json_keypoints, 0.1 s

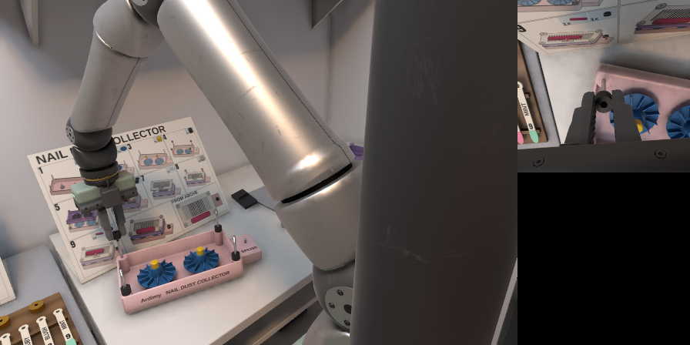R 567 110 111, 0 0 -100, 0 -100 0, 16. Base. Camera -109 265 492, 71 -59 -39, -65 -76 -5
{"arm": {"points": [567.1, 109.8, 231.4, 567.2, 127.6, 111.4, 567.1, 91.9, 111.4]}, "base": [0.0, 0.0, 0.000]}

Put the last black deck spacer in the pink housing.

{"arm": {"points": [567.1, 109.8, 226.5, 567.2, 119.7, 106.5, 567.2, 99.7, 106.6]}, "base": [0.0, 0.1, 0.000]}
